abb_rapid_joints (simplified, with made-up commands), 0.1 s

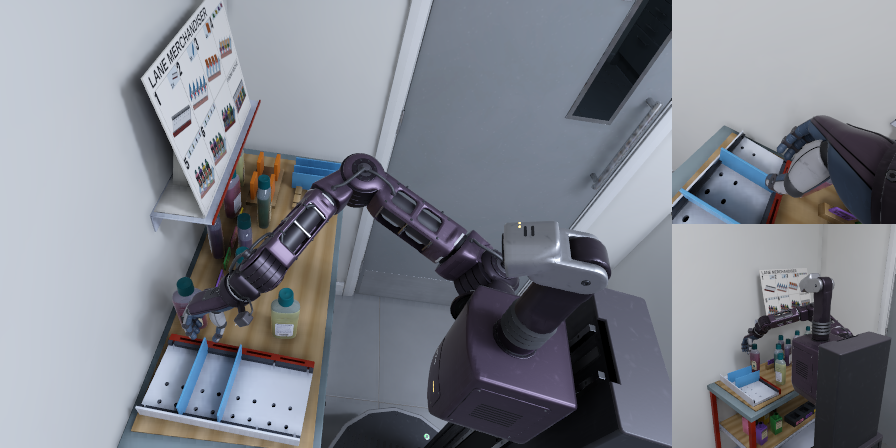R joints 108 22 -107 97 70 -53 86, 559 49 198, -1 27 -96, 100 10 1, 28, tips 13 19 105, 18 60 105, 3 59 105, -10 60 102, -23 62 92. Torso joints 680. Base. Camera 303 380 954, 9 -68 -73, -96 -25 12
MoveAbsJ [107.5,21.6,-107.4,96.5,69.7,-53.3,85.8], v10, fine, tool0;
g_MoveTo 28.2;
Set_thumb [13.1,18.7,104.6];
Set_index [17.9,59.7,105.1];
Set_middle [3.4,59.3,105.1];
Set_ring [-10.4,60.2,102.2];
Set_little [-23.3,62.2,91.5];
Set_torso [680.1];
Set_base [0.0,0.0,0.0];

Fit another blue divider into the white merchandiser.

MoveAbsJ [107.5,21.6,-107.4,96.4,70.1,-53.3,85.4], v20, fine, tool0;
g_MoveTo 27.5;
Set_thumb [13.0,18.9,104.6];
Set_middle [3.4,59.4,105.0];
Set_ring [-10.4,60.1,102.2];
Set_little [-23.4,62.2,91.5];
Set_base [0.0,-0.1,0.0];
